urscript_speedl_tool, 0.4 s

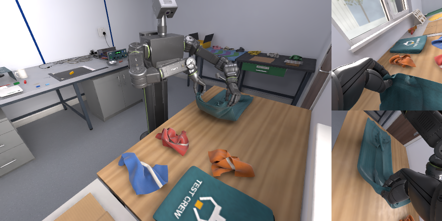R 187 450 881, -14 96 -25, 97 18 16, 3, tips 14 35 103, 18 51 105, 4 51 104, -11 47 102, -23 47 92. L 332 449 752, -26 94 -21, -27 13 95, 1, tips 14 -36 103, 17 -50 106, 4 -49 105, -11 -43 102, -23 -45 92. Base. Camera 1412, -1 54 84, 100 3 0

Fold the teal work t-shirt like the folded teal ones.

speedl(in_tool([-0.003, -0.006, 0.002, 0.00, 0.00, 0.00]), a=5) # right
rq_move(255) # right
set_thumb([0.000, 0.000, 0.000]) # right
set_index([0.000, 0.000, 0.000]) # right
set_middle([0.000, 0.000, 0.000]) # right
set_ring([0.000, 0.000, 0.000]) # right
set_little([0.000, 0.000, 0.000]) # right
speedl(in_tool([0.005, -0.002, 0.002, 0.00, 0.00, 0.00]), a=5) # left
rq_move(255) # left
set_thumb([0.000, 0.000, 0.000]) # left
set_index([0.000, 0.000, 0.000]) # left
set_middle([0.000, 0.000, 0.000]) # left
set_ring([0.000, 0.000, 0.000]) # left
set_little([0.000, 0.000, 0.000]) # left
set_base([-0.024, 0.066, 0.000])
